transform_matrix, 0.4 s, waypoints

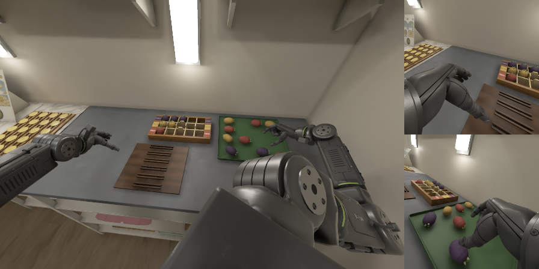R 134 -629 975, 49 24 -84, 78 -56 29, 35, tips 12 7 104, 12 72 106, 5 36 62, -8 33 55, -18 33 50. L 614 -184 1032, -19 -58 -79, -97 22 7, 81, tips 13 10 103, 18 -89 104, 3 -90 105, -11 -90 102, -24 -88 86. Base. Head -54 45. Camera 100 -68 1472, 41 -57 -71, -81 -59 0
right matrix: 0.395 0.777 0.490 0.134 0.795 -0.557 0.241 -0.629 0.460 0.294 -0.838 0.975; gripper: 0.035; thumb: 0.012 0.007 0.104; index: 0.012 0.072 0.106; middle: 0.005 0.036 0.062; ring: -0.008 0.033 0.055; little: -0.018 0.033 0.050
left matrix: -0.139 -0.973 -0.185 0.614 -0.786 0.222 -0.578 -0.184 0.603 0.066 -0.795 1.032; gripper: 0.081; thumb: 0.013 0.010 0.103; index: 0.018 -0.089 0.104; middle: 0.003 -0.090 0.105; ring: -0.011 -0.090 0.102; little: -0.024 -0.088 0.086
base: 0.000 0.000 0.000
head: -0.944 0.785

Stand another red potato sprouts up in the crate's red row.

right matrix: 0.662 0.534 0.526 0.026 0.428 -0.845 0.319 -0.659 0.615 0.014 -0.789 0.943; thumb: 0.012 0.006 0.104
left matrix: -0.139 -0.973 -0.185 0.614 -0.786 0.222 -0.577 -0.185 0.603 0.066 -0.795 1.032
